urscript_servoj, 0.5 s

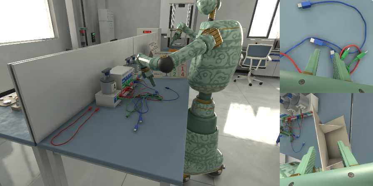R joints -15 68 51 106 -111 121 141, 353 -458 314, 35 55 -75, 26 -83 -49, 50. L joints 65 43 -75 96 130 -112 -66, 390 183 83, -39 -21 -90, -46 89 -1, 30. Torso joints 386. Base. Camera 148 1287 499, 27 -87 -40, -95 -30 1
servoj([-0.2592, 1.1841, 0.8944, 1.8572, -1.9393, 2.1048, 2.4612]) # right
rq_move(139) # right
servoj([1.1289, 0.7476, -1.3010, 1.6783, 2.2668, -1.9481, -1.1540]) # left
rq_move(186) # left
set_torso([0.386])
set_base([0.000, 0.000, 0.0000])

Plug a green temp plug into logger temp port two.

servoj([1.1433, 0.7491, -1.3547, 1.7498, 2.3037, -2.1771, -1.4318]) # left
set_base([0.000, 0.000, -0.0001])
